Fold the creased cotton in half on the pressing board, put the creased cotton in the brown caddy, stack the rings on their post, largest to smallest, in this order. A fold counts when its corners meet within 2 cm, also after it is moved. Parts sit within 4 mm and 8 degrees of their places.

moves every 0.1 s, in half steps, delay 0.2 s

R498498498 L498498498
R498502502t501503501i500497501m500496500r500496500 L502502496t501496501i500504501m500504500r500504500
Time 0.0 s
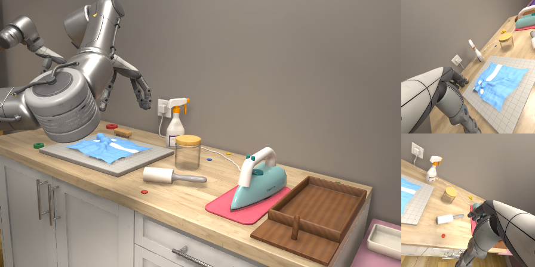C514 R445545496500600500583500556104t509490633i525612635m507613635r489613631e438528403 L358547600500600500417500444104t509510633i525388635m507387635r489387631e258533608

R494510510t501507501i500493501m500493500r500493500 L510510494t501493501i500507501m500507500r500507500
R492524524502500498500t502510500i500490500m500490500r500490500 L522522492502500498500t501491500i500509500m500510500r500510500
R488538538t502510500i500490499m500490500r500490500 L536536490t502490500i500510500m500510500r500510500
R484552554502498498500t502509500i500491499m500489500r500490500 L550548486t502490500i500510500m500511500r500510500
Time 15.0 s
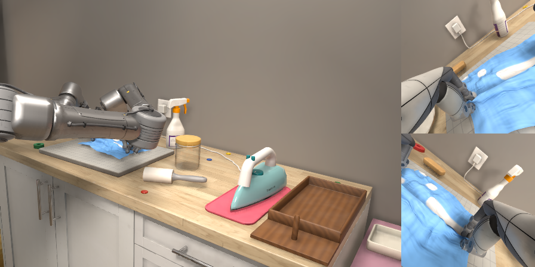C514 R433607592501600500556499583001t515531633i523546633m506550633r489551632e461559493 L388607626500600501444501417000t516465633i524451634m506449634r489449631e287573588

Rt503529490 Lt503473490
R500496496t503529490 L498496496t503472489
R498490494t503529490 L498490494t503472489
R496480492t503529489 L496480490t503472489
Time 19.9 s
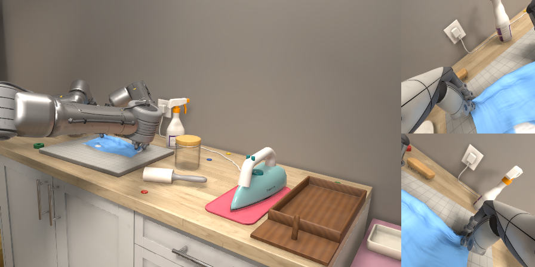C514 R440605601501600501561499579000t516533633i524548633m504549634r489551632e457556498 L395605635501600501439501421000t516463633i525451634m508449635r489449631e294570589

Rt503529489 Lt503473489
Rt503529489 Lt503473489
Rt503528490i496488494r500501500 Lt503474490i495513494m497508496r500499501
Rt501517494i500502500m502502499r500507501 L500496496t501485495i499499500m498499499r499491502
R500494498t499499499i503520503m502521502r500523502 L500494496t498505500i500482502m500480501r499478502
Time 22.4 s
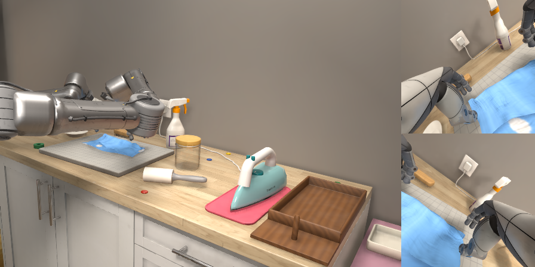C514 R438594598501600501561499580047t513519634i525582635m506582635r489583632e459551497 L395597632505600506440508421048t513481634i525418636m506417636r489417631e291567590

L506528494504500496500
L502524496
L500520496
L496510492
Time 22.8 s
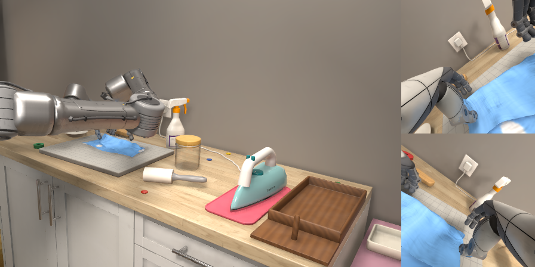C514 R438594598501600501561499580047t513519634i525582635m506582635r489583632e459551497 L398605631510599512440515421048t513481634i525418636m506417636r489417631e291575588

L492508486
L488508482
L486506478
L484504474t499508502
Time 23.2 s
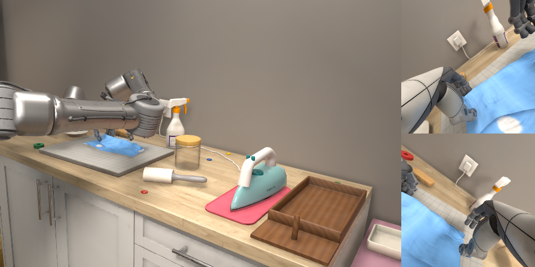C514 R438594598501600501561498580047t513519634i525582635m506582635r489583632e459551497 L397606630510599512440516421042t514476633i525418636m506417636r489417631e290576587

L484504474t498511502e484502498
L482504476t498512502
L484504478t498513502
L488500482t498514501
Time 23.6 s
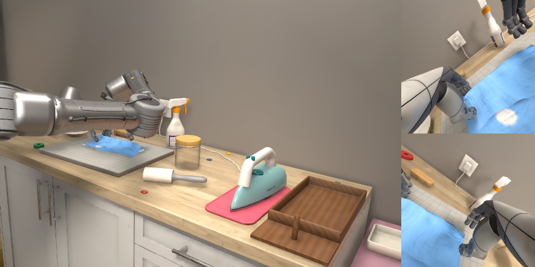C514 R438594598501600501561499579047t513519634i525582635m506582635r489583632e459551497 L394606625510599513440516422041t515474634i525418636m506417636r489417631e287577587

L492494488t498514501
L496480494t498512500
L502464500498500502500
L510454510492500508500t500498500
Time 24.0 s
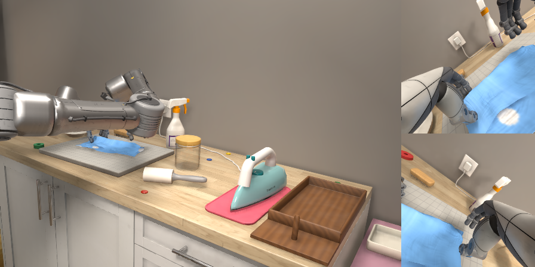C514 R438594598501600501561499579047t513519634i525582635m506582635r489583632e459551497 L391604623510599512440515421054t512487635i525418636m506417636r489417631e284576587

L514454518486500512500t501493500
L516462516486500510500t501492500
L512474512490500508500
L506484504494500504500
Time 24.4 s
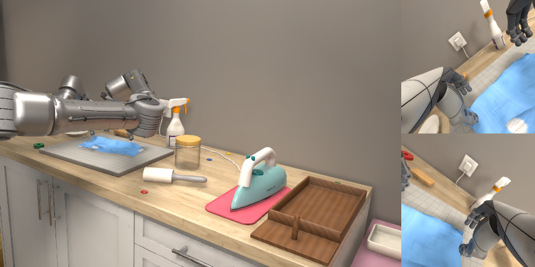C514 R438594598501600501561498580047t513519634i525582635m506582635r489583632e459551497 L394596626503600504440505421050t513483635i525418636m506417636r489417631e291568590

hold
hold
hold
L504506504504496498500
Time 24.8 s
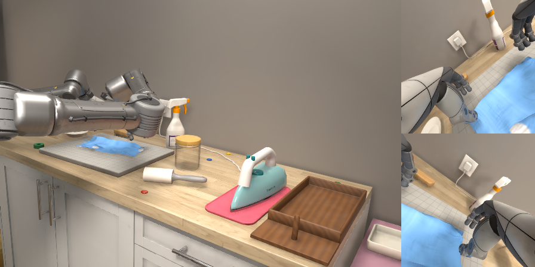C514 R438594598501600501561498580047t513519634i525582635m506582635r489583632e459551497 L394594627501600501439502420048t513481635i525418636m506417636r489417631e293566591

L508514510506492496500
L512524516508488496500
L512532518508488496500
L510534510506492496500
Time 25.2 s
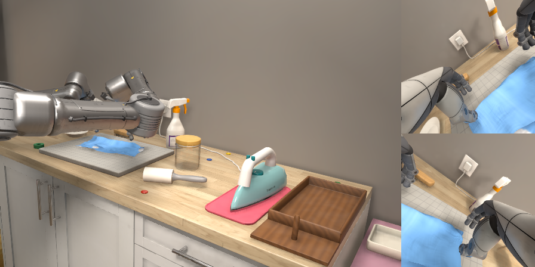C514 R438594598501600501561499579047t513519634i525582635m506582635r489583632e459551497 L396596629503600504443505418048t513481635i525418636m506417636r489417631e293568590

L504530502
L498524494e500510496
L496518488
L494508482
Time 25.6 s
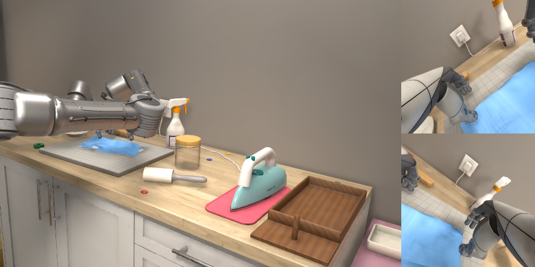C514 R438594598501600501561499580047t513519634i525582635m506582635r489583632e459551497 L397604631505600507447509416048t513481635i525418636m506417636r489417631e295573589

L492500478
L492496476
L492498476500498500500
L492498476
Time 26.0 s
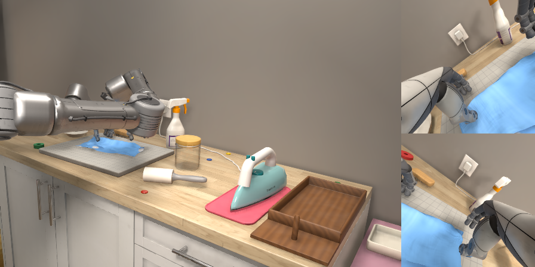C514 R438594598501600501561499580047t513519634i525582635m506582635r489583632e459551497 L396606627505600507447509416048t513481635i525418636m506417636r489417631e292574588

L492498476
L492498476
L492498476
L494494480
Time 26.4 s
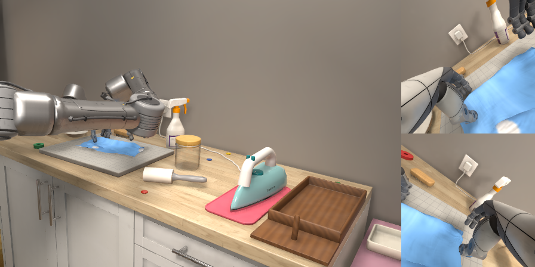C514 R438594598501600501561499580047t513519634i525582635m506582635r489583632e459551497 L394606623505600507448509415048t513481635i525418636m506417636r489417631e291575588

L496490486
L498478492
L498466498
L496458508496500504500
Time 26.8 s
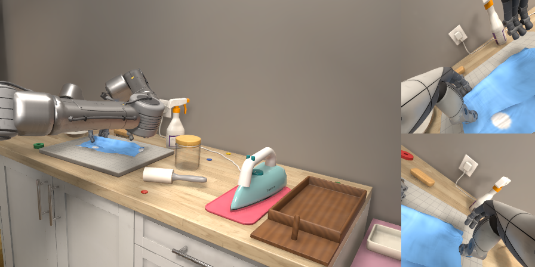C514 R438594598501600501561499580047t513519634i525582635m506582635r489583632e459551497 L393604620505600507448509415048t513481635i525418636m506417636r489417631e290576588

L492456518492500506500
L492464520492500504500
L494476516494502504500
L496488508
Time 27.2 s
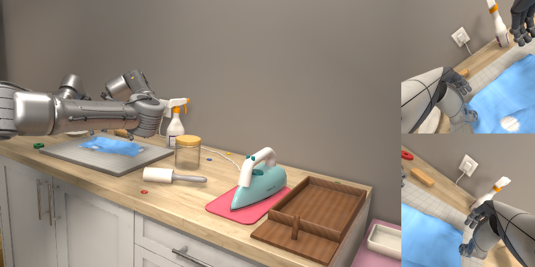C514 R438594598501600501561499580047t513519634i525582635m506582635r489583632e459551497 L391596623502600504447504415048t513481635i525418636m506417636r489417631e291570589

L500494500500500500500
hold
L500498496
hold
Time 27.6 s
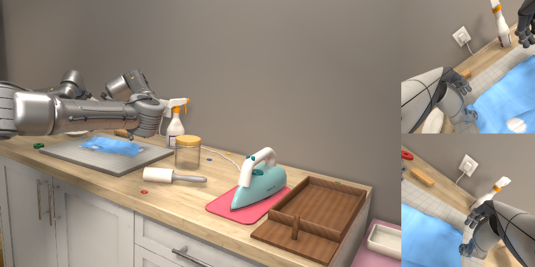C514 R438594598501600501561499580047t513519634i525582635m506582635r489583632e459551497 L391594625501600502447502415048t513481635i525418636m506417636r489417631e291568590

hold
L504504504e508496502
L510512510504500498500
L514520518508500496500
L516530522508500496500
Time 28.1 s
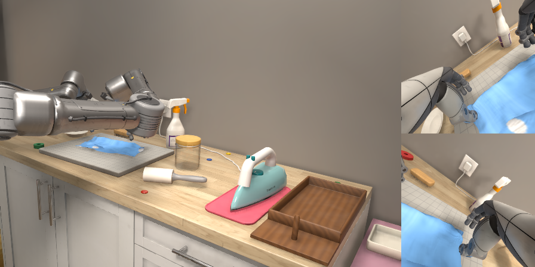C514 R438594598501600501561498580047t513519634i525582635m506582635r489583632e459551497 L391595626501600502447502415048t513481635i525418636m506417636r489417631e291567590

L512532518506500496500
L506530508504500496500
L502526500
L500522496
